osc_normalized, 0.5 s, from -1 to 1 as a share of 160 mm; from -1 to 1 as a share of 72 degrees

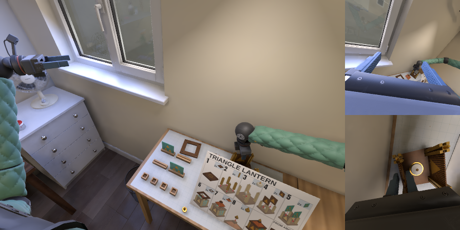R 754 -193 89, 6 -23 -97, -97 -23 0, 20. L 586 608 608, 70 -71 -7, -69 -70 19, 110. Base. Camera 143 29 867, 70 23 -67, 31 -95 0

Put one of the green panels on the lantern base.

[-0.026, 0.177, 0.266, -0.005, -0.007, 0.104, 0.64, -0.002, 0.000, 0.001, 0.000, 0.000, 0.000, -1.00, 0.000, 0.000, 0.000]
